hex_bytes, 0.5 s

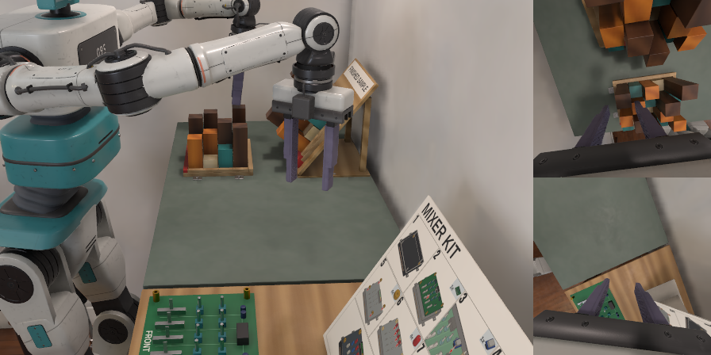R 78 446 972, 0 100 0, 87 0 -49, 58. L -84 516 1677, -12 99 0, 7 1 -100, 58. Camera 675, 0 42 91, 100 -1 0

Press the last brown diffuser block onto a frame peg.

8018008008008008008BD57B64F5AF7F78657FF8BC
